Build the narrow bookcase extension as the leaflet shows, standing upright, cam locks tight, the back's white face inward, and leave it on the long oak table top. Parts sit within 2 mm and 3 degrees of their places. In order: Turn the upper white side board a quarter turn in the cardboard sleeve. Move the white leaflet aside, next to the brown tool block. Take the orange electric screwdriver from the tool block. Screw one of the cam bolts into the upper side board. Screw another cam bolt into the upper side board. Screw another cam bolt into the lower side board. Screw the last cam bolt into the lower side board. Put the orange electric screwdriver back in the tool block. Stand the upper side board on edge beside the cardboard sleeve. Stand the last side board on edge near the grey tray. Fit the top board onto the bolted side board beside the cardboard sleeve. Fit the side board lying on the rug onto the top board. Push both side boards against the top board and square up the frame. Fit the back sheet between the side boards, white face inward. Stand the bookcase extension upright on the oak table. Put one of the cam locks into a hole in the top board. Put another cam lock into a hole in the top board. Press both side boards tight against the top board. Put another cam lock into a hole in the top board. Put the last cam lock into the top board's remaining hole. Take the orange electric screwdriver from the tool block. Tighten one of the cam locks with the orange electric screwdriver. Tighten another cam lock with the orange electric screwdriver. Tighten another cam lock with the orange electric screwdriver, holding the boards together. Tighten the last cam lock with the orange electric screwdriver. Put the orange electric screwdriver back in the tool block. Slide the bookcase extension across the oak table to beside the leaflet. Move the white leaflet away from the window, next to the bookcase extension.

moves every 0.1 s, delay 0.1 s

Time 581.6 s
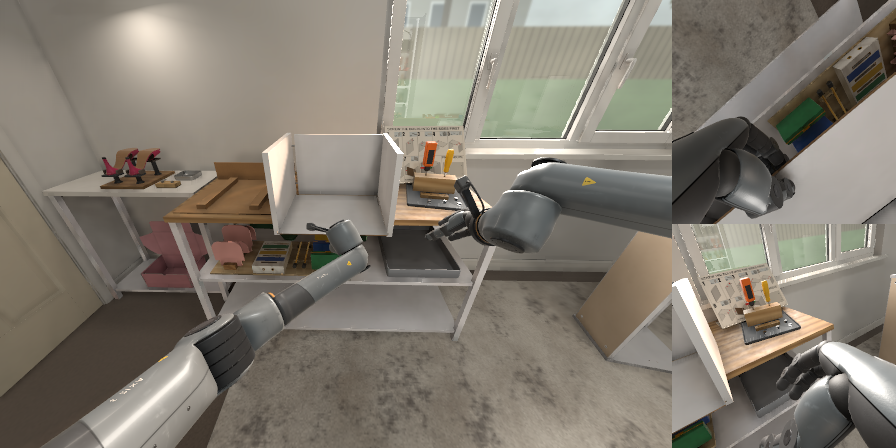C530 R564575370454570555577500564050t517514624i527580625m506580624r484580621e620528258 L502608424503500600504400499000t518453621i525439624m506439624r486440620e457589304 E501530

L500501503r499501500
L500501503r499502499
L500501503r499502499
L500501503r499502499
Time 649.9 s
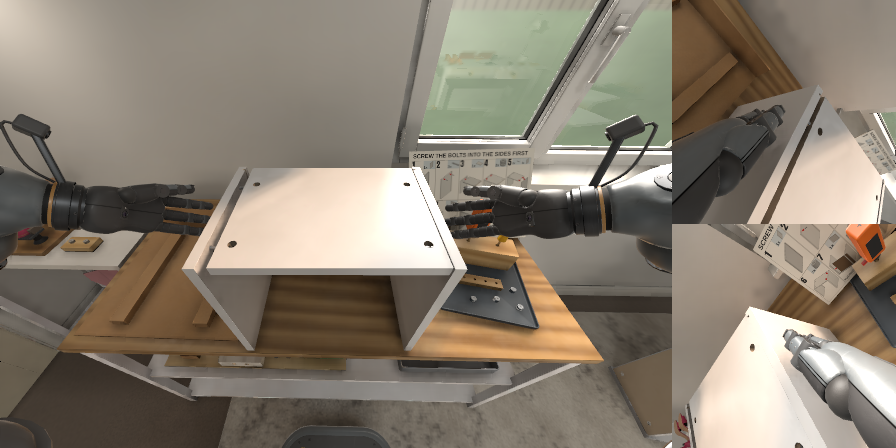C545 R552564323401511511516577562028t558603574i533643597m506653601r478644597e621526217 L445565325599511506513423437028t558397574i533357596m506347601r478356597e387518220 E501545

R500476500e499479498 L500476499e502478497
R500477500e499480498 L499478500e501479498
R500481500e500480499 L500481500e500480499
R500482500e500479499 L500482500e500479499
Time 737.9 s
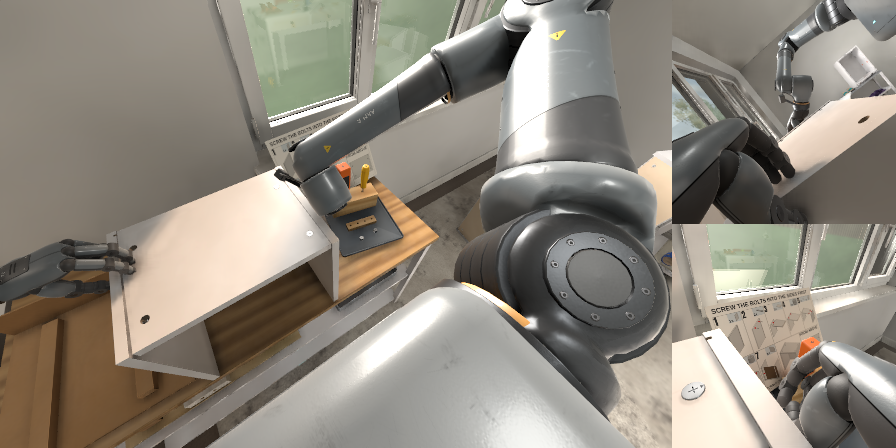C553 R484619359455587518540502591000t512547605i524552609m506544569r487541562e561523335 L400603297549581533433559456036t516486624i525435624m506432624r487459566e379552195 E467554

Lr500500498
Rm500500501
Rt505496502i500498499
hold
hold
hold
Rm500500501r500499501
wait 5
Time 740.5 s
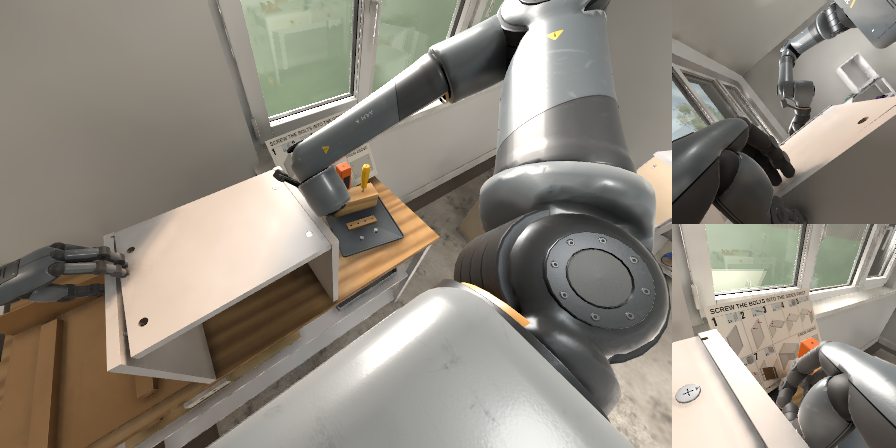C554 R484620359456588519541501591000t515544606i524551609m506544571r487540563e561523334 L399603295553577534435563458035t516486624i525435624m506434624r487459563e379552194 E467554

R501502500m500500499 L488504491507500488500t500502500i500497500m500496500r500500501e500508501
R502502500i500499499r500501499 L490506491509500487500t501506500i501486500m500488500r500500502e499511504
R502501501 L493509492509500486500t500504500m500488501r500500503
Rm500500499 L495510493509500486500t500501500
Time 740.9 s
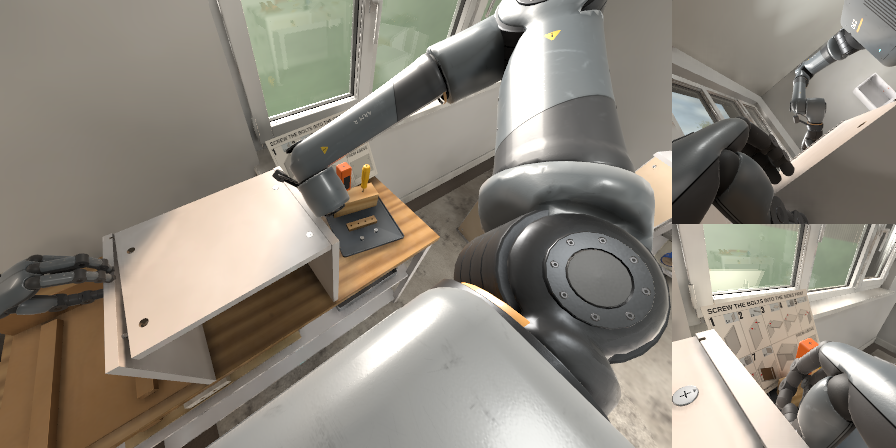C553 R485620359458588520542500591000t515543606i524551609m506544571r487540563e561523335 L395603292565563542447577466042t516488624i526431624m506429624r487459564e380556194 E467554

R501501500m500500499r500500499 L496511494509500486500t500497500r500500502
Rt502499500i500500499m500500499 L496511494509500486500
R500502500m500500499r500500499 L497510494508500487500m500499500
L498507497
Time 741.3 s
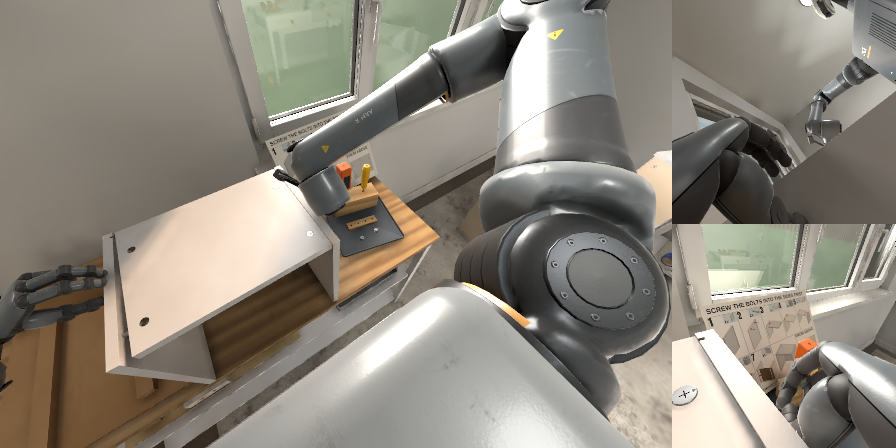C554 R485619359458588520543500590000t515543606i524551608m506544570r487541562e561523334 L393606289576542550465591478051t517488624i527421624m506421625r487460566e380566197 E467554

L500503499501500498500t500499500
hold
hold
hold
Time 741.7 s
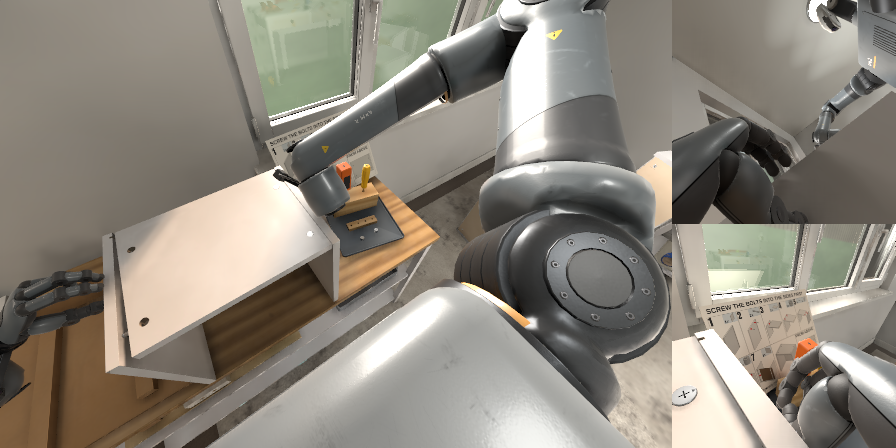C554 R485620359458588520543500590000t515543606i524551608m506544569r487541561e561523334 L393607288579534551471594481050t517487624i527421624m506420625r487460567e381569198 E467554

R500501500t502499500
L502502501
Ri500501500 L506501501
L508501502
L508501502
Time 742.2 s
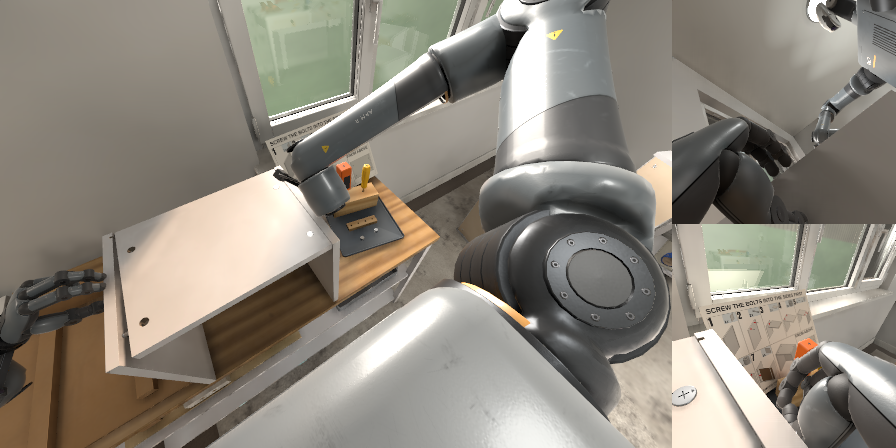C554 R485620359458588520543500590000t515542606i524551608m506544569r487541561e561523334 L394607288579534551471594481050t517487624i527421624m506420625r487460567e381569197 E467554

Rt502499501 L508501503
L507501503
R498501499 L506501504
R497501498 L507501504
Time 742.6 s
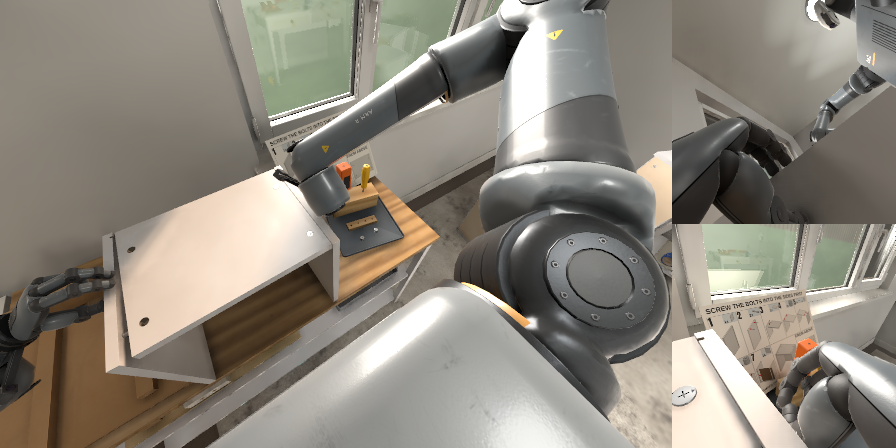C554 R485620359458588520543500590000t515542606i524551608m506544569r487541561e561523334 L397607289579535551471594481050t517487624i527421624m506420625r487460567e381569197 E467554

R496501497 L507502505
R495502497 L508503505
R494502497 L509503506t499498500
R493502496 L510504507501501499500t499497500
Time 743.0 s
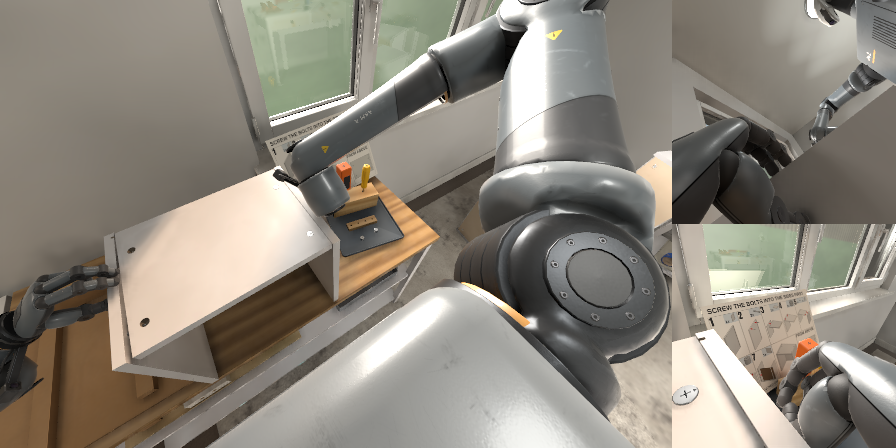C553 R485619359457588520542500591000t514544606i524552608m506544569r487541561e561523335 L398607290578536551470593480052t518489623i527421624m506420625r487460567e381569197 E467554

R492502496 L511504508t499496500
R491502496 L512505508
R491502496 L512505508t498494501
L512506508
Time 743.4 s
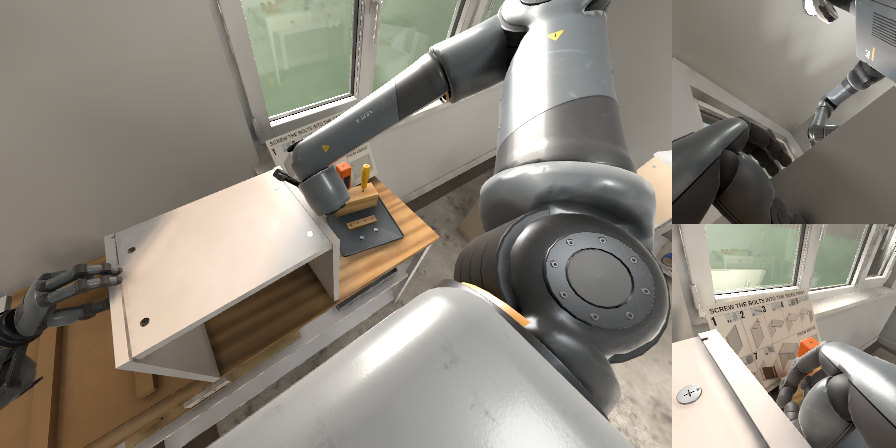C553 R484619359456588519542501591000t513546605i524553608m506544569r487541561e561523335 L399607291578537551469593480053t517490623i527421624m506420625r487460567e380568197 E467554

L511506508t499492501
hold
Lt500489500
R492502496 Lt500488500
L511505508501501498500t500487500
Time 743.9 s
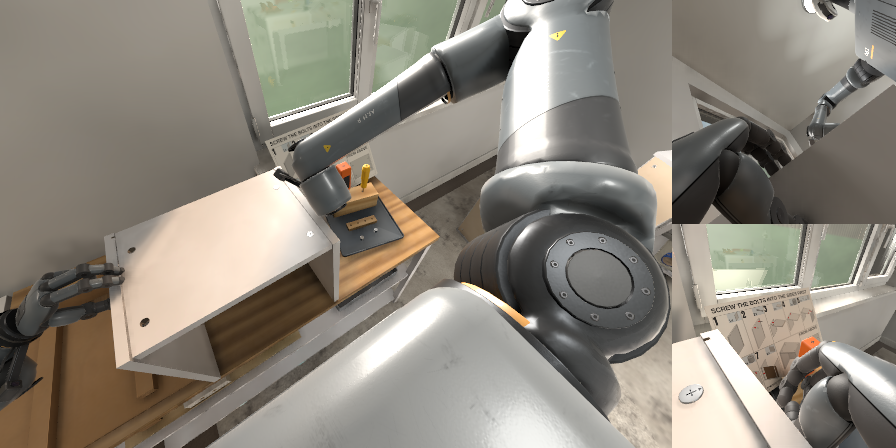C553 R484619359455588518541502591000t513546605i524553608m506544569r487541561e562523335 L400607291577538551468592479055t516492624i527421624m506420625r487460567e380568197 E467554

Ri500498499 L512506509498501503500t500486500
L514506510497501506500t500485500
L514507510496501507500t500485500
L513507509497502505500
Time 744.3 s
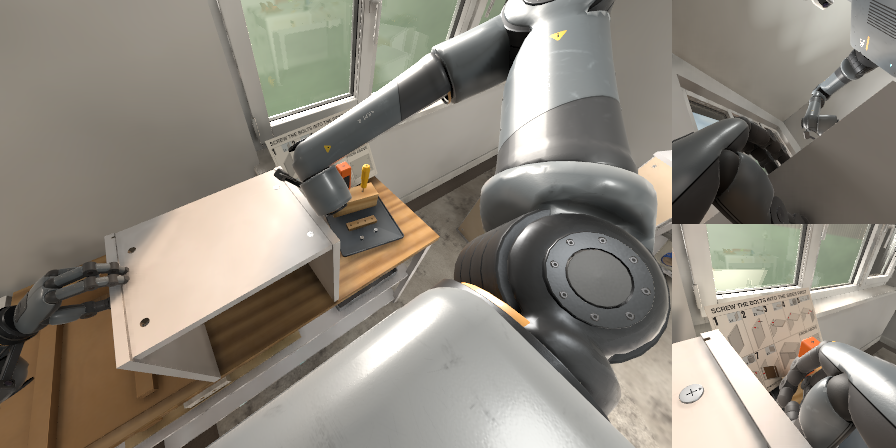C553 R484619359455588518541502591000t513546605i524553608m506544569r487541561e562523335 L400608292573547549460588474053t516490624i527421624m506420625r487460567e380565196 E467554

L512506508500502501500t501485499
Li500500501
Lt501484499m500501500
Li500501501
Lt501483499i500502500
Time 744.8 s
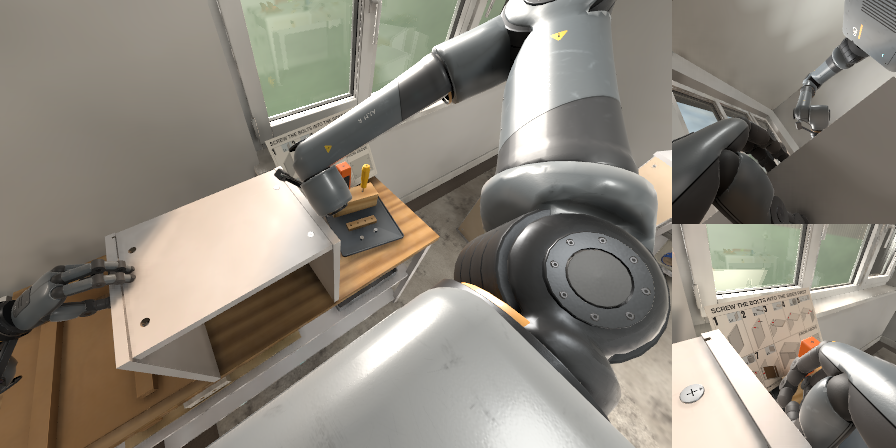C553 R484619359455588518541502591000t513546605i524552608m506544569r487541561e562523335 L401608292570555546454584470054t516489624i527418625m506419625r487460567e380562195 E467554

Lm500502500
Lt501482499i500503500
hold
Lt501481498i500503500
hold
Lt501480498i500504499m500503500
Rt504496502
Lt501479498
hold
Lt502478498
Li500504500m500504500
Li500505500
Lt502477497
hold
Lt502476497
hold
Lt502475497i499506500m500505499
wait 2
Lt502474497
hold
Lm500505500
Lt502473496i499507499
Lm500506500
Lt502472496
hold
Lm500506499
Lt503471496
Lt503471495i499507500
Lm500507499
Lt503470495
hold
L510508507i499508499
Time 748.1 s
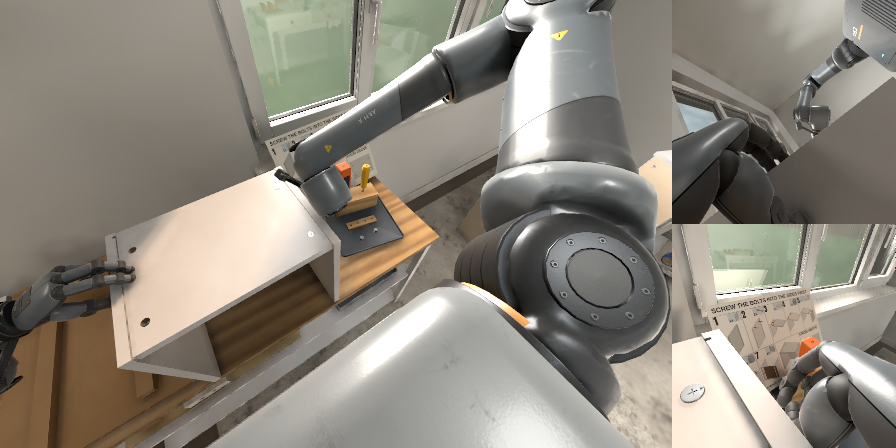C553 R484619359455588518540502591000t513547605i524552608m506544569r487541561e562523335 L401608292570555546454584470053t517488624i527419625m506419625r487460567e380562195 E467554

L510510507t503469495
L510512507
L510513508t503470494i499509499m500508499
L510513508m500510499
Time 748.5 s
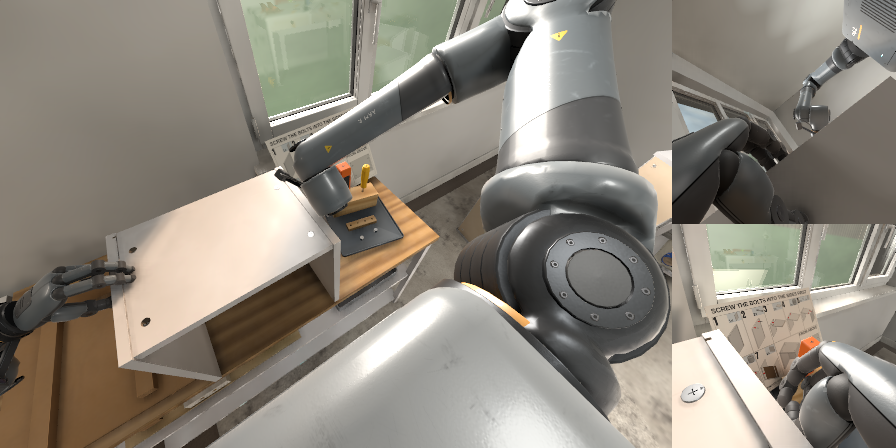C553 R484619359455588518540502591000t512547605i524552608m506544569r487541561e562524335 L401609292570554546454584471052t517486624i527417625m506417625r487460567e379563196 E467554

L510513508i499512499
Lm500512498
Li499514499m500513498
Lt502473495i499515499m500514498
Lt502474495m500515498
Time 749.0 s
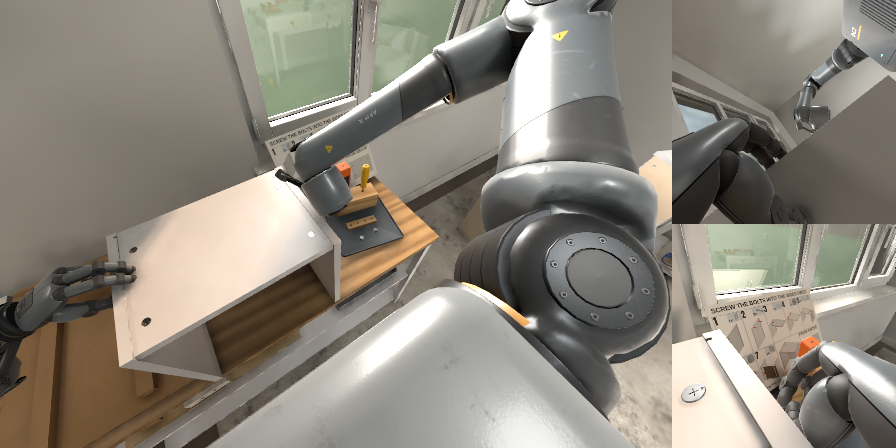C553 R484619359455587518540502591000t512547605i524552608m506544569r487541561e562524335 L401609292570554547455584471052t517485623i527416625m506416625r487460567e379563196 E467554

L510512509500501498500i498516499m500516498
Rm500500501 Li498517498m500516497
Rt505495502i500498500 Lt502475495m500517497
Li498518498m500517497
Rr500500501 Lm500518497
Lt502474496i498518498
Rm500500501r500499502 L508513508t502474496i498518498m500518497
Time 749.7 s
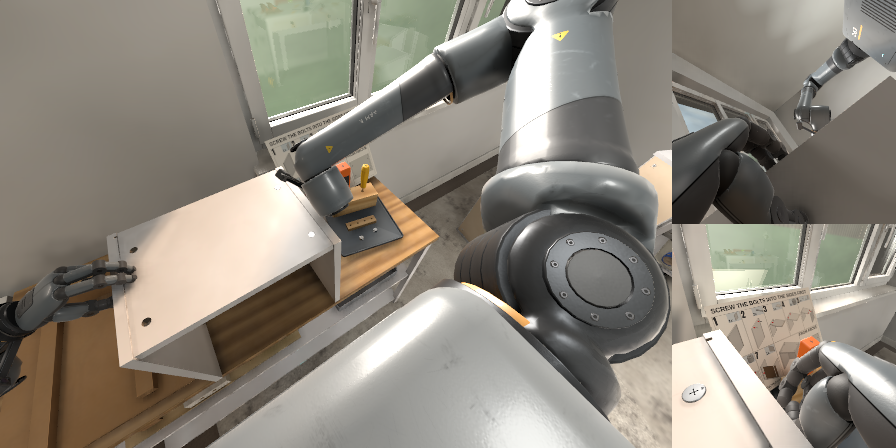C553 R484619359455587518540502592000t512547605i524552609m506544570r487541562e562524335 L401609292570554547455584471052t517486624i527418625m506417625r487460567e379563196 E467554

Rm500500502 Li498518498m500519496
Rm500500502r500500502 Li498518498
Rr500500501
Rm500500501r500500501 Li498518498m500519496
Li498518497
hold
Li498518497
Lm500519495
hold
Lt501472495
Ri500498499 Li498518497m500519495
hold
Lm500520495
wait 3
Rt506496502
hold
hold
Rt506495502m500500501r500500501
hold
Rm500500501
Rm500500501 Lm500521494
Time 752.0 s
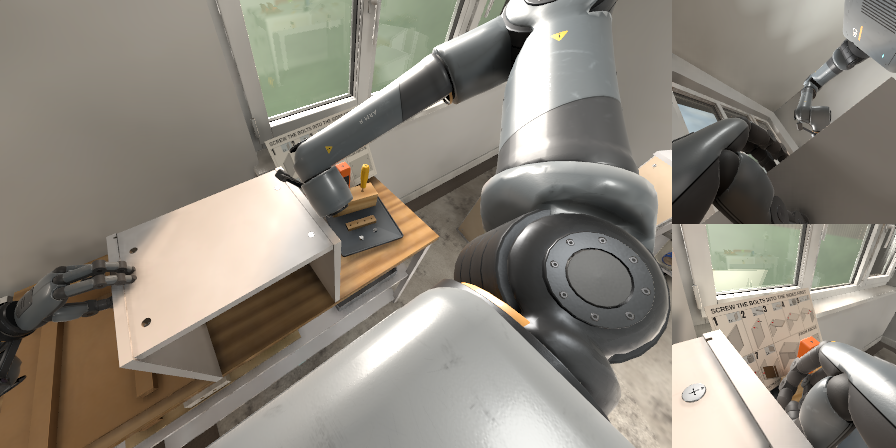C553 R484619359455587518540502592000t512547605i524552609m506544574r487540565e562524335 L401608292570554547455584471052t517488624i527420625m506419624r487460567e379563196 E467554

hold
Lt500472495i498518496
hold
Rr500500501
Lm500521495
Rt505495502
R489503500 L505518508i498517497
R490503501 L504519507
R491503502 L503521506
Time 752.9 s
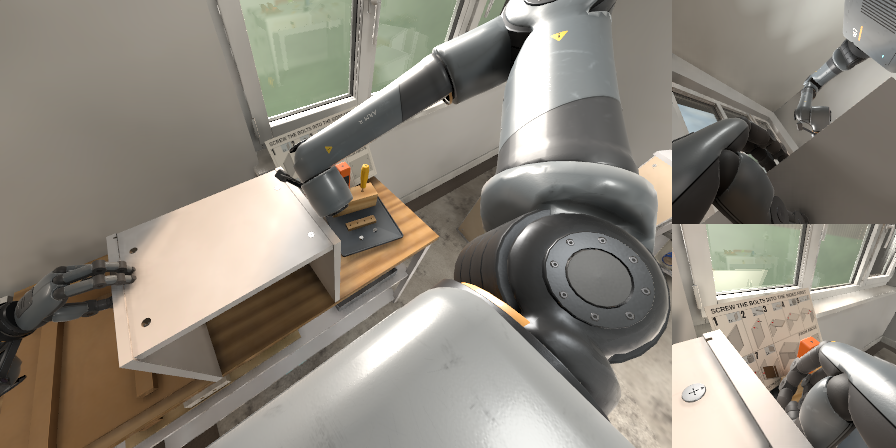C553 R484619359455587518540502592000t512547605i524552609m506544574r487540566e561524335 L401608292571553547455584471052t517487624i527420624m506419625r487460567e379563196 E467554

R491503502e486495503 L503522506
Rr500500499 L503521506t500474496
Rm500500499 Lt500476496i498521497m500525493
Li498522497m500526493
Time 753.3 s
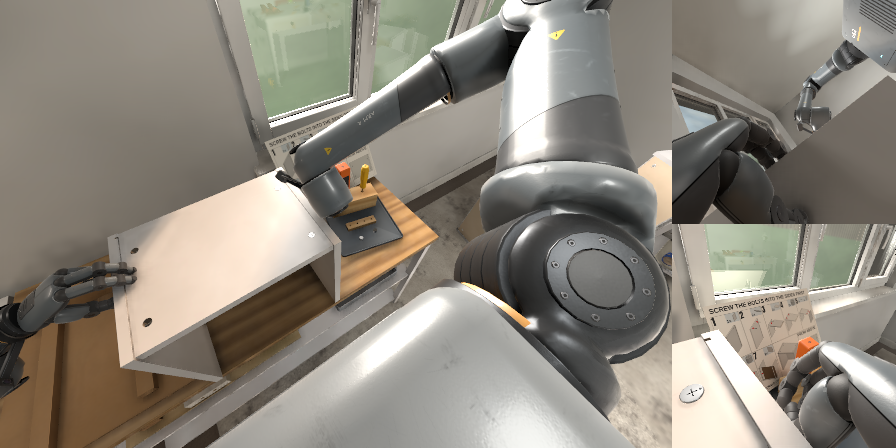C553 R484620359455587519541501591000t513546606i524551609m506544574r487540566e560523335 L400610292571553547455585472052t517484623i527417624m506416625r487460567e379564197 E467554

Li498523497m500527492
Lt499478497i498524497m500528492
Li498525497
Lt499479497m500529491
Li498526496m500529491
Lm500530490
Lt499480497i498527495
Lm500531490
Lt499480497m500531489
Li498528494
Lt499481497m500532488
hold
Li497528494m500532489
Lt498481498m500532489
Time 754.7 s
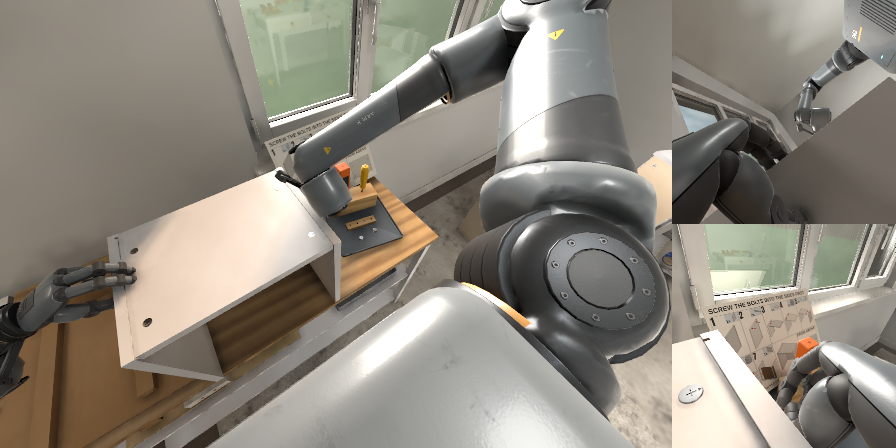C553 R484620359456588519541501591000t513546606i524551609m506544573r487540565e560523336 L400609292571553547455585472051t517486624i527418625m506418624r487460567e378564197 E467554

Li497528494
Ri500499499
hold
Li498528493
hold
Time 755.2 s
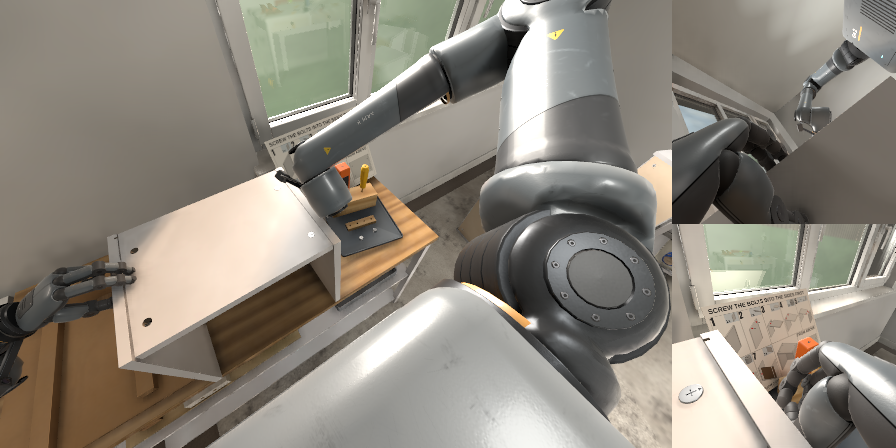C553 R484620359456588519541501591000t513546606i524552609m506544573r487540565e560523335 L400609292571553547455585472052t517487624i527419625m506419624r487460567e378564197 E467554

Rr500500499
hold
Rm500500499
hold
Lt499479497
hold
Rt504496501
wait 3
Rr500500499
Rm500500499 Lt500478498i498528494
hold
hold
Lt500478497
hold
Lt501477497
Rt504496501
hold
R490503501 L502522505i498528493
R492503502 L501522504500501498500
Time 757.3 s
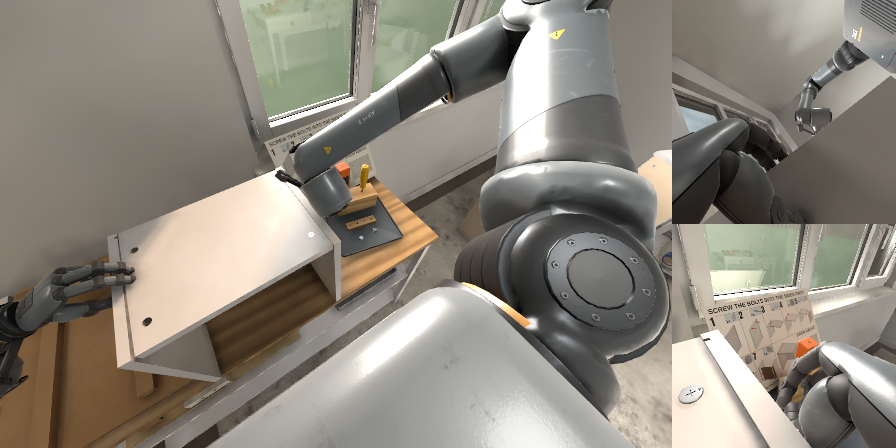C553 R484620359455588519541501591000t513546605i524552609m506544571r487540563e560523335 L400609292571553547455585472052t516487624i527420625m506419624r487460567e378564197 E467554

R493503502m500500499r500501499 L501523504
R494502503t504497501m500500498r500501498 L500523503500501498500
hold
L500522503499500498500t501478497
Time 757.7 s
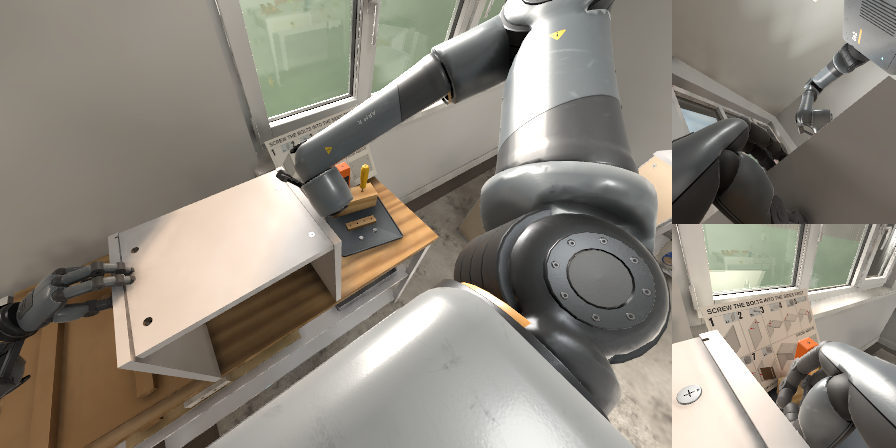C553 R485620360456588519541501591000t514544606i524551608m506544570r487541563e561523335 L400609292572551547457586473051t516486624i527419625m506419625r487460567e379565197 E467554

hold
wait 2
Lt502479497m500531488
Li497529492
hold
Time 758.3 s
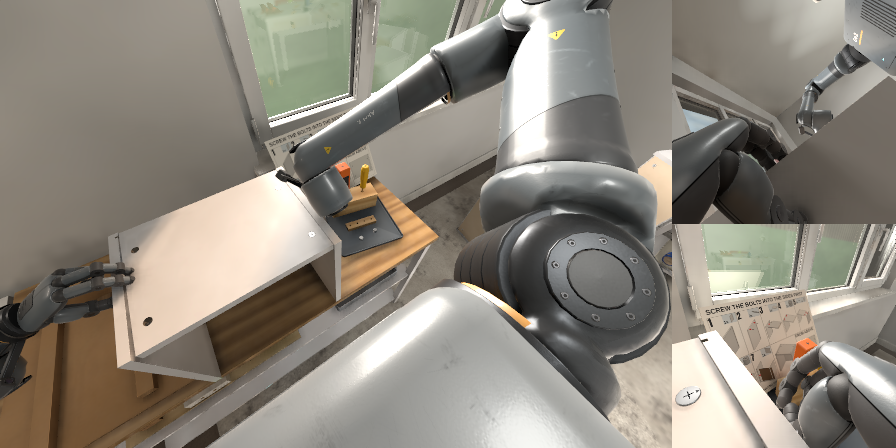C553 R485620360456588520542500591000t514544606i524551608m506544569r487541562e560523335 L400609292572550547457586474051t516486624i527419625m506418625r487460567e379565197 E467554

Lt502480497i497530492
hold
hold
Ri500500499
Rt503497501
Lt502480498
hold
Lt502481498
Li497531492
hold
hold
hold
Lt503481498
hold
hold
hold
Lt503482498
hold
Li497532491
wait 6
Lt503483498
hold
hold
hold
hold
Rt503498501
hold
hold
hold
Lt502483499
hold
hold
hold
hold
hold
R493503502
Lt502484498
hold
hold
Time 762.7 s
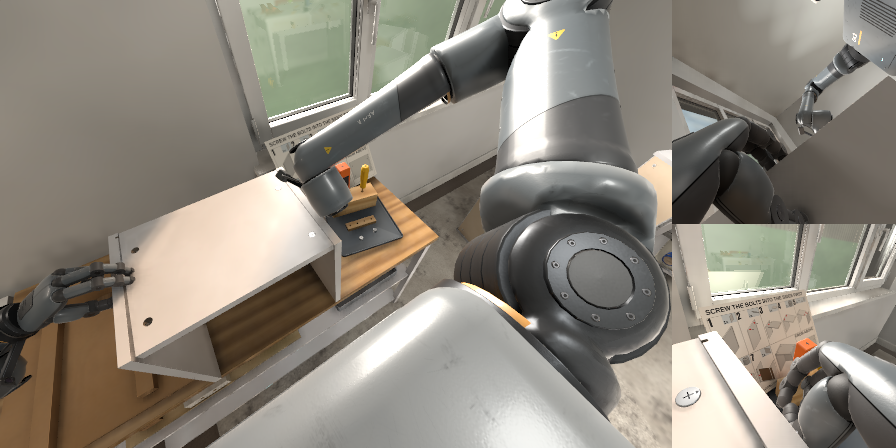C553 R485620360456588520542500591000t514543606i524552608m506544569r487541562e560523335 L400609292572550547457586474051t517487624i527420625m506419625r487460567e379565197 E467554

R492503502
hold
Lm500531488
hold
R494503503
R496503505 Li497531492
R498503506
R500503507 Lt502484499
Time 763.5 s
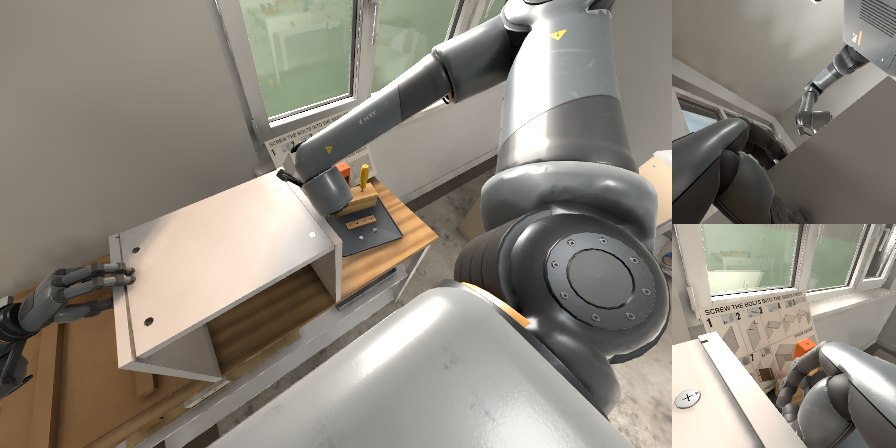C553 R485620360457588520542500591000t515543606i524552608m506544569r487541562e561523335 L400609292572550547457586474051t517487624i527420625m506419625r487460567e379565197 E467554

R500503506
hold
R497504503t501500500
hold
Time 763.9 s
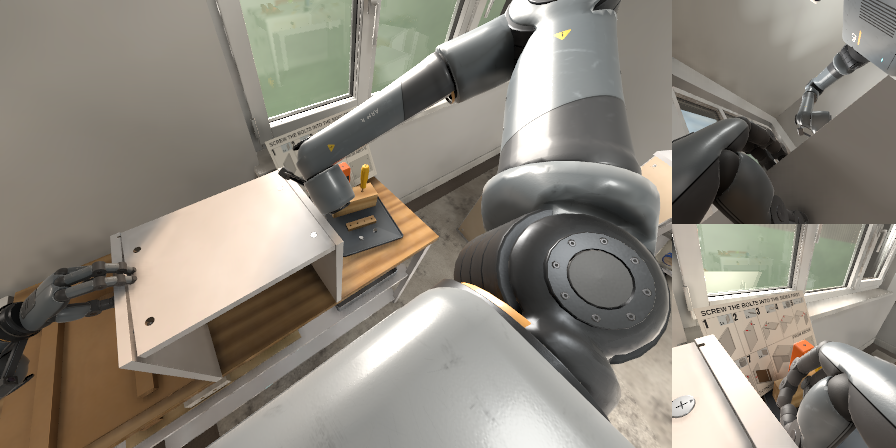C553 R487619361457588520543500590000t516542606i524552608m506544569r487541562e562523335 L401609293572550547457586474051t517486624i527419625m506418625r487460567e379565197 E467554

hold
hold
Ri500499500
R494504505
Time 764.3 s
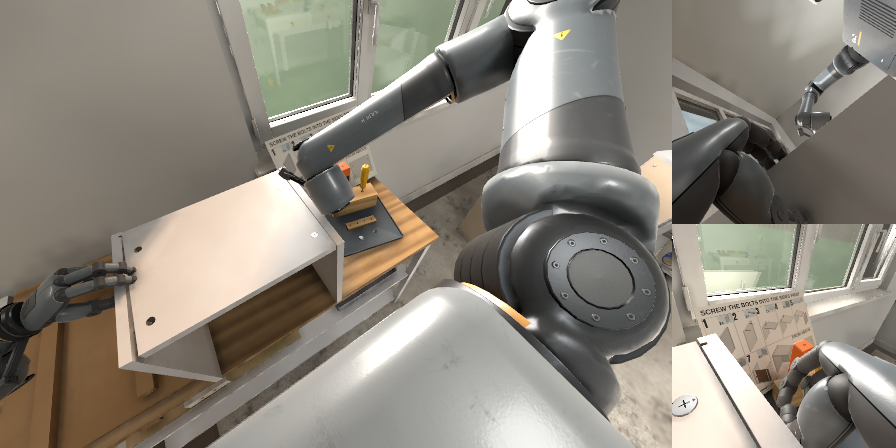C553 R487620361457588520543500590000t516541606i524552608m506544569r487541562e562523335 L401609293573550547457587475051t517486624i527419625m506419625r487460567e379566198 E467554

R493505506
R493505505 Lt502485499
hold
Lt501486499
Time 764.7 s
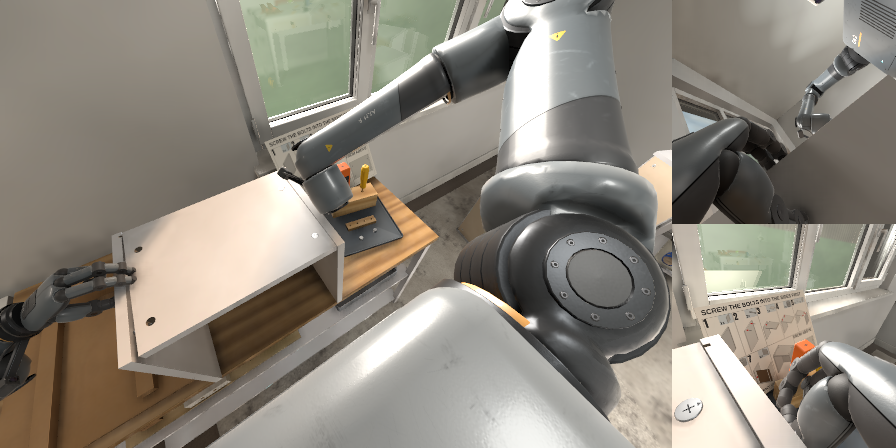C553 R486620362457588520543500590000t515541606i524551608m506544569r487541562e561524335 L401609293573549547458587475050t517486624i527419625m506419625r487460567e379566198 E467554

hold
hold
hold
Lt501487499
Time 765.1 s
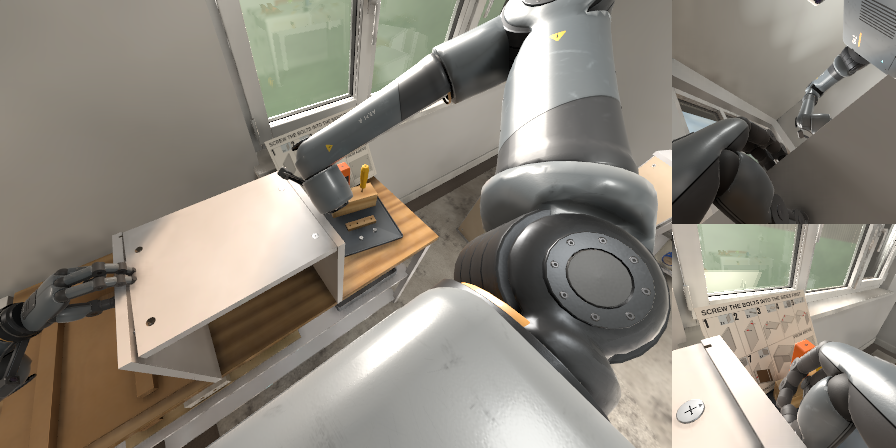C553 R486620362457588520542500591000t515541606i524551608m506544569r487541562e561524335 L401609293573549547458587475050t517486624i527419625m506419625r487460567e379566198 E467554

hold
Li497532491
L497521503
Lt501488498
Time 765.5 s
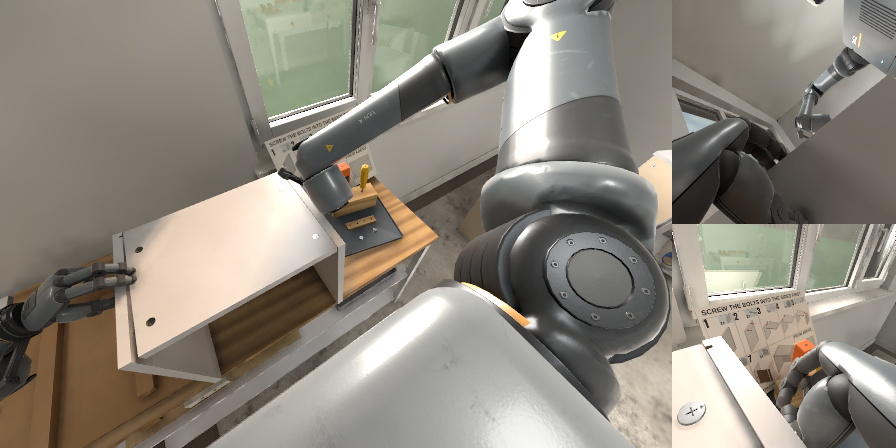C553 R486620362457588520542500591000t515541606i524551608m506544569r487541562e561524335 L401609292573549547458587475050t517486624i527420625m506419625r487460567e379566198 E467554

hold
hold
Lt500488499
hold
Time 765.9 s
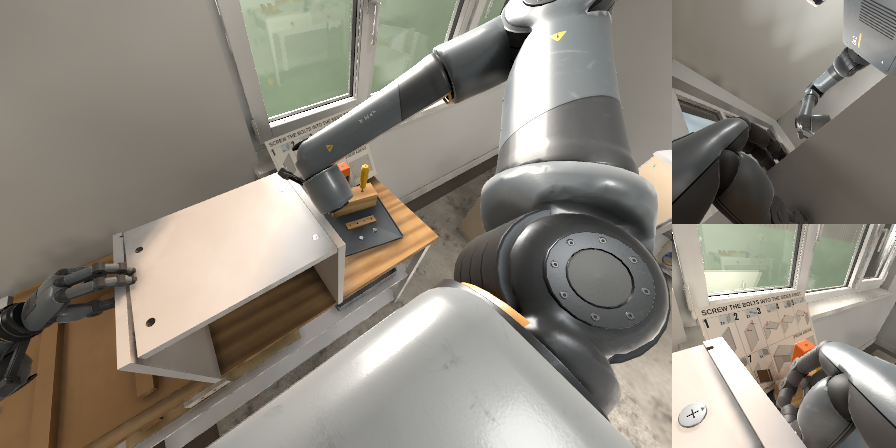C553 R486620362457588520542500591000t515541606i524551608m506544569r487541562e561524335 L401609292573549547458587475050t517487623i527420624m506419624r487460567e379566198 E467554

hold
Li497531492
hold
hold
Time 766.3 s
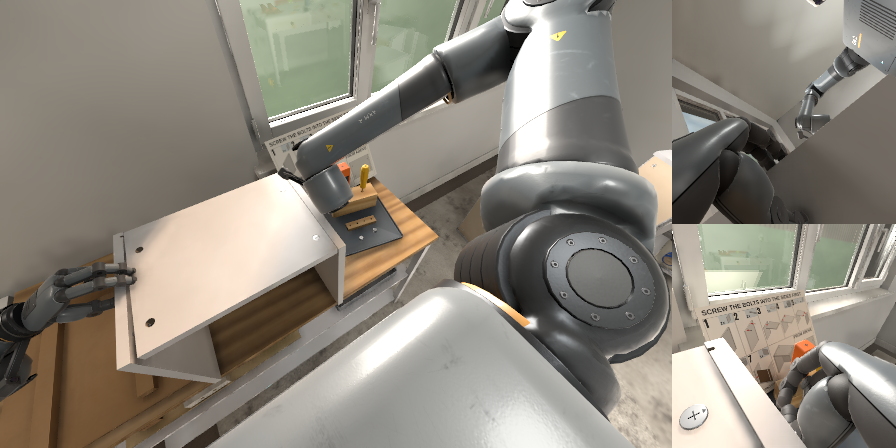C553 R486620362457588520542500591000t515541606i524551608m506544569r487541562e561524335 L401609292574549547458587475050t517487623i527420625m506419624r487460567e379566198 E467554

hold
hold
Rt502501500
Lm500530489
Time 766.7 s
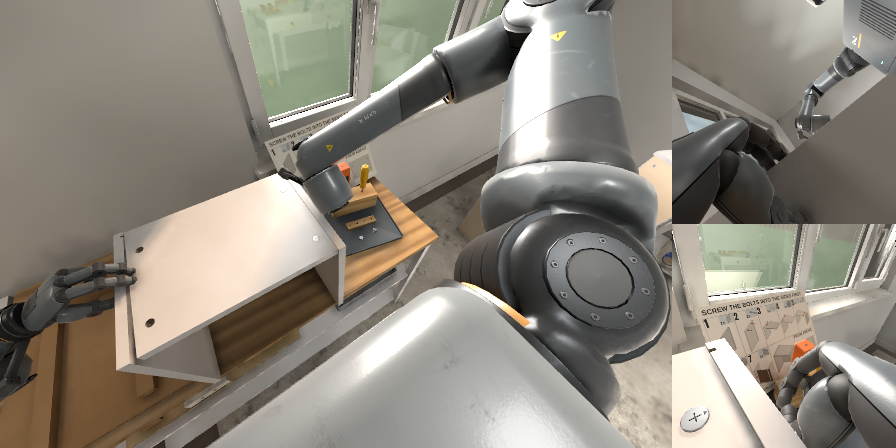C553 R486620362457588520542500591000t515541606i524551608m506544569r487541562e561524335 L401609292574549547458587475050t517487623i527420625m506420624r487460567e379566198 E467554

hold
hold
hold
hold
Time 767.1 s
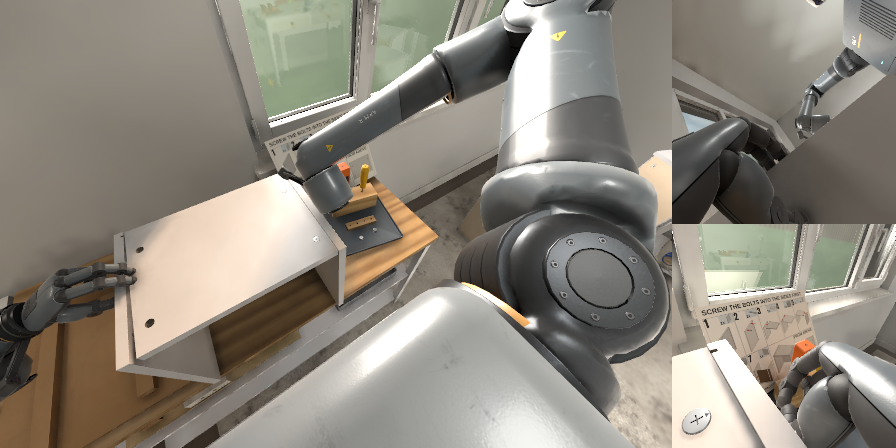C553 R486620362457588520542500591000t515542607i524552608m506544569r487541562e561524335 L401609292574549547458587475050t517487623i527420625m506420624r487460567e379566198 E467554

hold
hold
hold
hold
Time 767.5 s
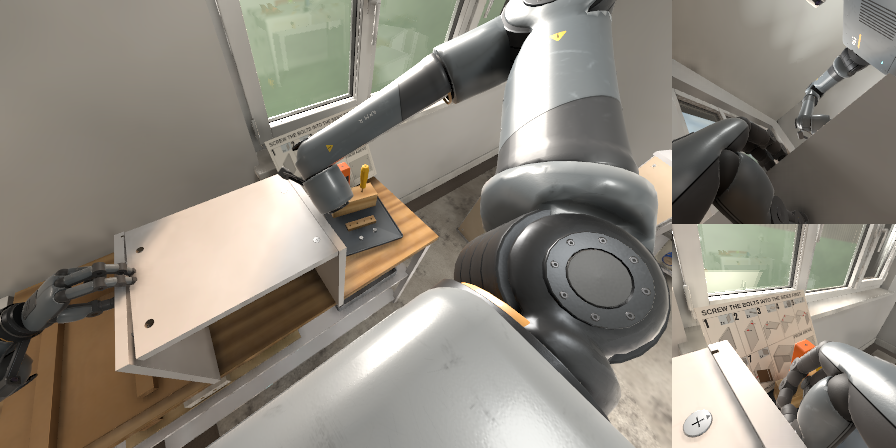C553 R486620362457588520542500591000t515542607i524552608m506544569r487541562e561524335 L401609292574549547458587475050t517487623i527420625m506420624r487460567e379566198 E467554

Lm500529490
Lt500487500i497530493
hold
hold
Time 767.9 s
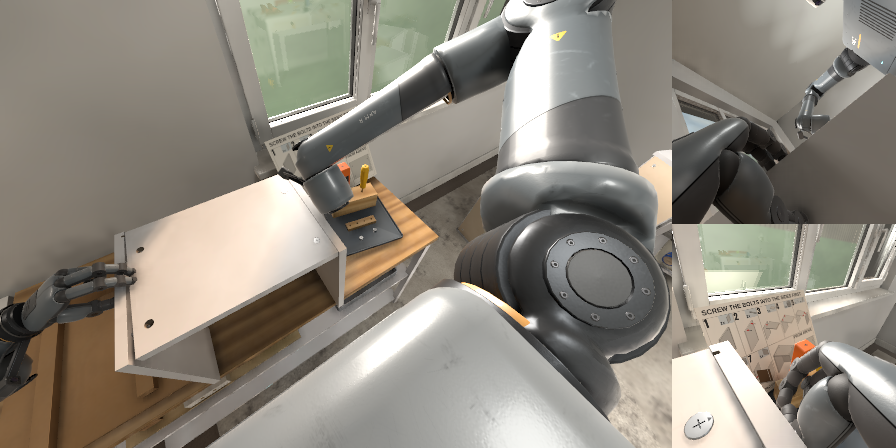C553 R486620362457588520542500591000t515542607i524552608m506544569r487541562e561524335 L401609292574549547458587475050t517486624i527420625m506420624r487460567e379566198 E467554

Lt500488499
hold
Lt500489499
hold
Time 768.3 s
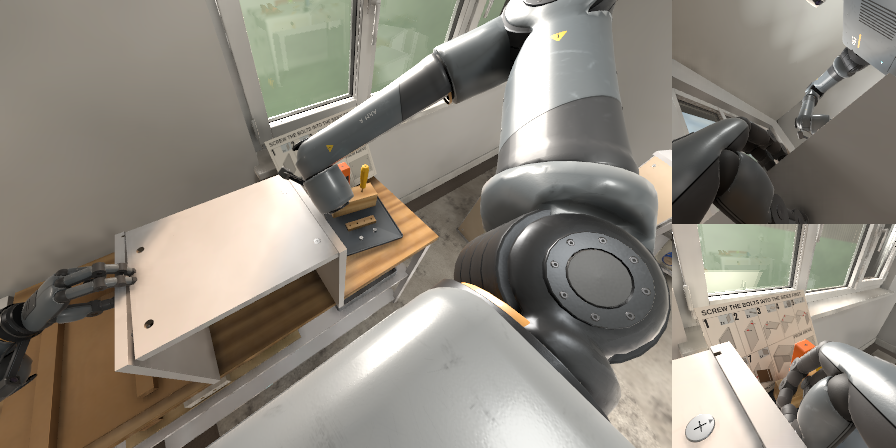C553 R486620362457588520542500591000t515542607i524552608m506544569r487541562e561524335 L401609292574549547458587475050t517486624i527420625m506419624r487460567e379566198 E467554

hold
Lt500490499i497530492
hold
hold
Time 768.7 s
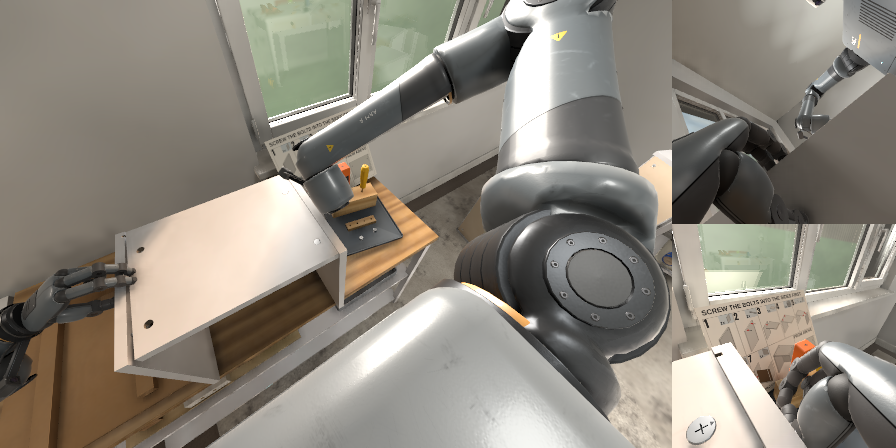C553 R486620362457588520542500591000t515542607i524552608m506544569r487541562e561524335 L401609292574549547458587475050t517486624i527420625m506419624r487460567e379566198 E467554

Lt500490499
Rt501500500
Lm500529491
Lt500491499
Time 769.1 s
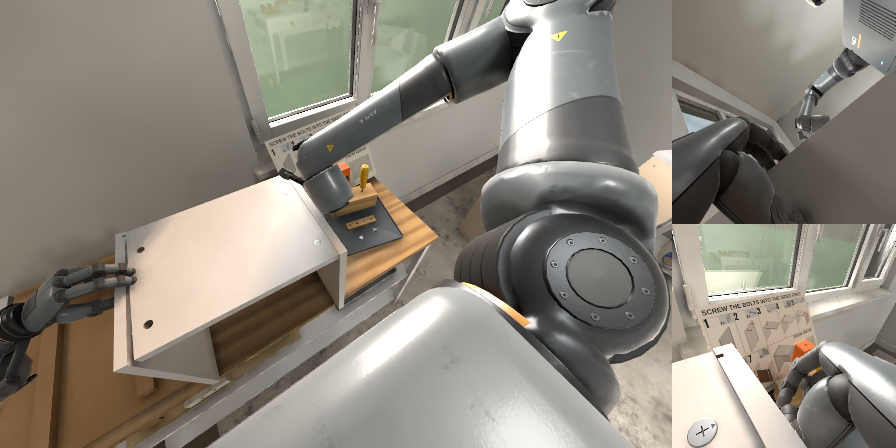C553 R486620362457588520542500591000t515542607i524552608m506544569r487541562e561524335 L401609292574548547458587476050t517486624i527420625m506420624r487460567e379566198 E467554

hold
Rt502500500
hold
hold
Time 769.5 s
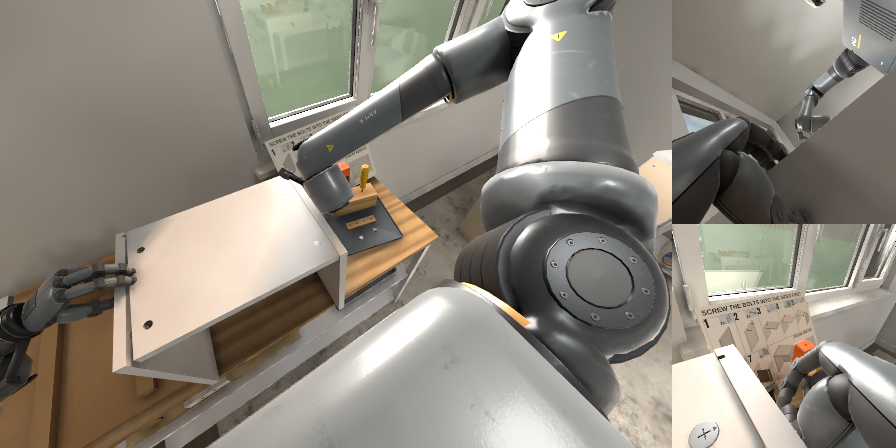C553 R486620362457588520542500591000t515542607i524552608m506544569r487541562e561524335 L401609292574548547458588476050t517487624i527420625m506420624r487460567e379566198 E467554

hold
hold
hold
hold
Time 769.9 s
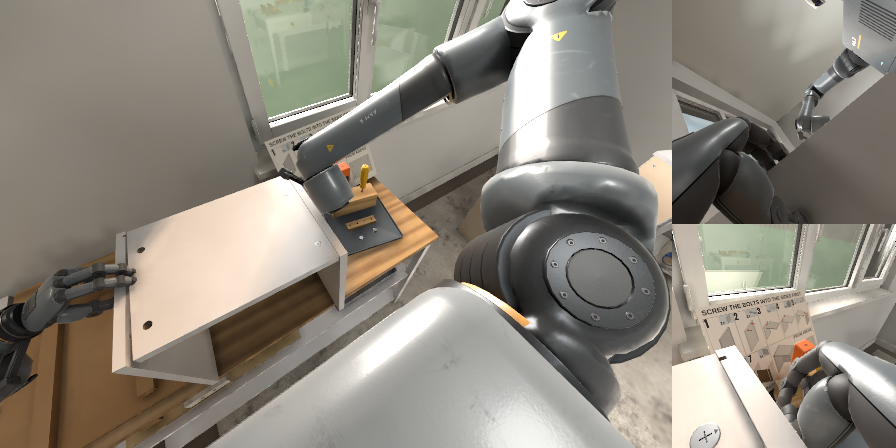C553 R486620362457588520542500591000t515542607i524552608m506544569r487541562e561524335 L401609292574548547458588476050t516487624i527420625m506420624r487460567e379566198 E467554

Lt501491499
hold
hold
hold
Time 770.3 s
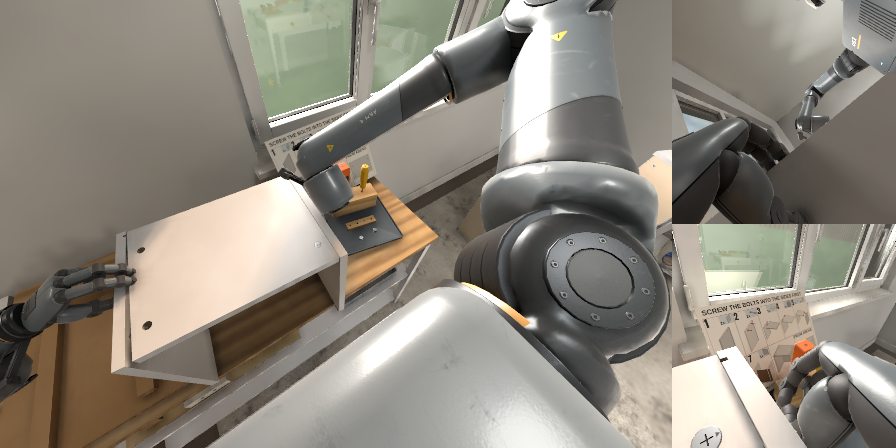C553 R486620362457588520542500591000t515542607i524552608m506544569r487541562e561524335 L401609292574548547458588476050t516487623i527420625m506420624r487460567e379566198 E467554

Lt501490500m500528491
hold
Li497529492
hold
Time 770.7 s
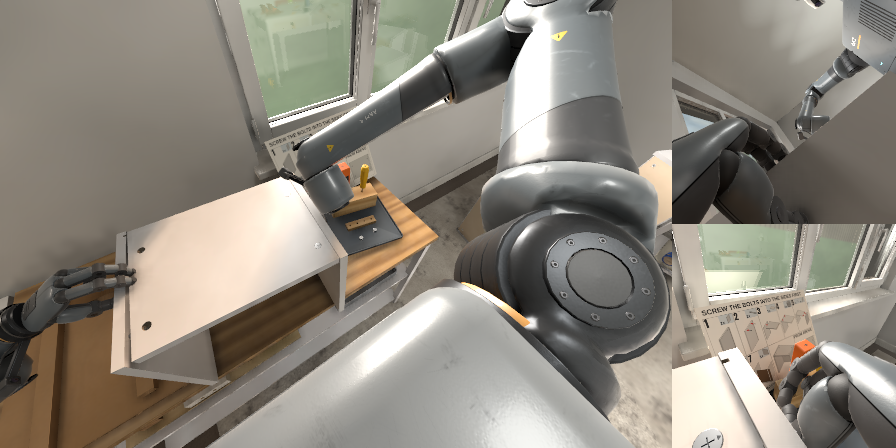C553 R486620362457588520542500591000t515542607i524552608m506544569r487541562e561524335 L401609292574548547458588476050t516487624i527420625m506420624r487460567e379566198 E467554

hold
hold
hold
Lt502490500i497528493
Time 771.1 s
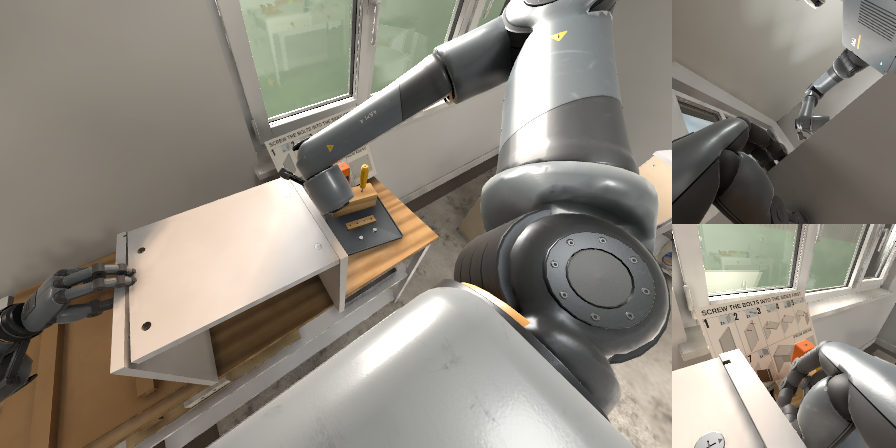C553 R486620362457588520542500591000t515542607i524552608m506544569r487541562e561524336 L401609292574548547458588476050t516487624i527421625m506420624r487460567e379566198 E467554

hold
hold
hold
hold
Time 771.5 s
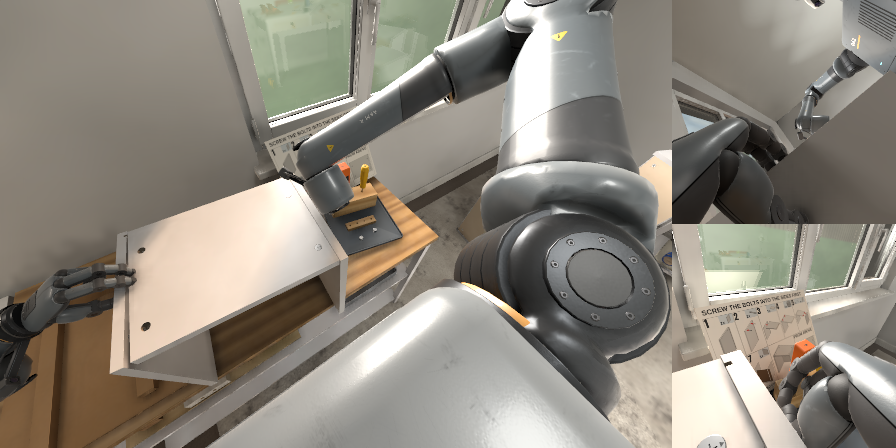C553 R486620362457588520542500591000t515542607i524552608m506544569r487541562e561524336 L401609292574548547458588476050t516486624i527421625m506420624r487460567e379566198 E467554

Lt502491499m500527491
hold
Li498527493
hold
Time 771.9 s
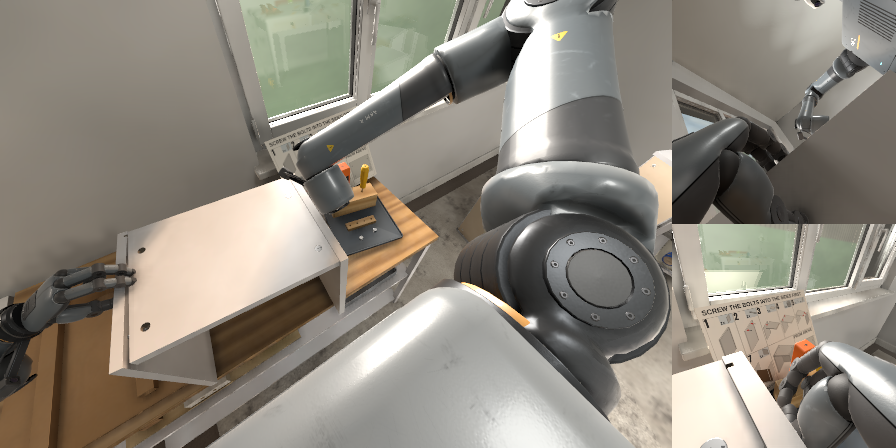C553 R486620362457588520542500591000t515542607i524552608m506544569r487541562e561524336 L401609292574548547458588476050t516487624i527421625m506420624r487460567e379566198 E467554

hold
hold
hold
hold
